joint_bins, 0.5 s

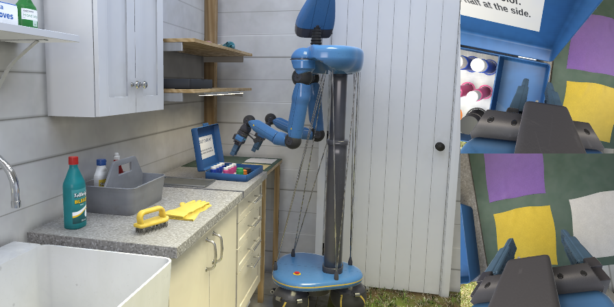R joints -11 -15 129 -4 -88 10, 422 -170 112, 44 0 -90, 0 -100 0, 94. L joints -21 2 113 -8 -90 17, 505 84 114, 43 -2 -90, -5 -100 0, 36. Torso joints 785. Base. Camera -270 3062 538, 26 -96 -14, -97 -26 1

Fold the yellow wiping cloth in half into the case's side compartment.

117 129 127 123 127 138 255 128 128 128 128 128 128 97 128 128 117 128
